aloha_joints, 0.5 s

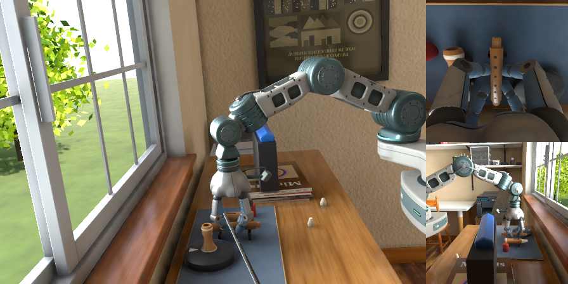R joints 59 -78 55 65 0 60 -27, 621 22 48, 0 0 -100, 69 72 0, 29, tips 0 -25 156, 22 0 156, 0 23 156, -27 0 156. Torso joints 578. Base. Camera 524 1025 536, 13 -96 -24, -99 -11 -9
[1.027, -1.361, 0.956, 1.135, 0.001, 1.046, -0.477, 0.18, 0.000, -0.025, 0.156, 0.022, 0.000, 0.156, 0.000, 0.023, 0.156, -0.027, 0.000, 0.156, 0.578, 0.000, 0.000, 0.000]

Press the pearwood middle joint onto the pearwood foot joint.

[1.174, -1.609, 0.788, 1.233, 0.174, 0.912, -0.506, 0.09, 0.000, 0.003, 0.139, -0.018, 0.000, 0.127, 0.000, -0.018, 0.126, 0.015, 0.000, 0.127, 0.578, 0.000, 0.000, 0.000]
